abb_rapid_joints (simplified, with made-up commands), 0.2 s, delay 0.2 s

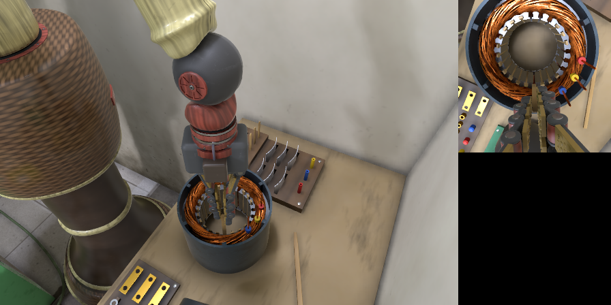R joints 49 21 44 87 -11 25 68, 387 -432 200, -2 -10 -99, 96 -29 1, 6. Torso joints 391. Camera 335 -710 684, 16 63 -76, 95 -29 -4
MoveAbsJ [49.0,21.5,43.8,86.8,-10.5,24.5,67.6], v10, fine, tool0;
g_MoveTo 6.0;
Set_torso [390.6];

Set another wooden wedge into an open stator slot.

MoveAbsJ [49.0,24.8,45.0,84.8,-11.7,22.0,68.8], v150, fine, tool0;
g_MoveTo 0.0;
